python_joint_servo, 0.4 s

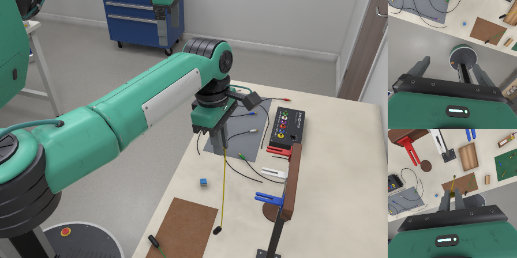R joints 91 14 -91 79 -99 88 -97, 674 -3 1210, 17 -4 -99, -30 -95 -2, 12. L joints -26 132 28 120 121 -68 44, 476 314 1314, 0 0 -100, 0 -100 0, 110. Torso joints 853. Camera 732 -516 1707, -17 74 -66, 98 22 -1
right.servo_j([1.587, 0.240, -1.583, 1.387, -1.726, 1.528, -1.687])
right.gripper.move(0.012)
left.servo_j([-0.462, 2.304, 0.489, 2.094, 2.109, -1.191, 0.767])
left.gripper.move(0.110)
torso.move(0.853)

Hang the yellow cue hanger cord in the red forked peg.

right.servo_j([1.587, 0.107, -1.589, 1.139, -1.737, 1.479, -1.955])
right.gripper.move(0.000)
left.servo_j([-0.461, 2.303, 0.490, 2.095, 2.110, -1.191, 0.768])
